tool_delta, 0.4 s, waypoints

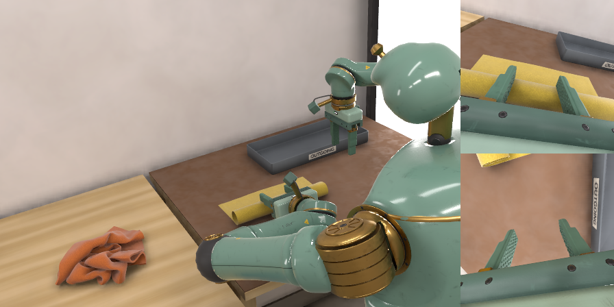R 251 708 1351, 1 100 0, -44 0 90, 65. L 46 754 1200, -42 20 88, 90 0 43, 63. Base. Camera 1653, -5 46 89, 100 10 0

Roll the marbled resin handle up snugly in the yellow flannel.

R500500500 L503499548500500500500
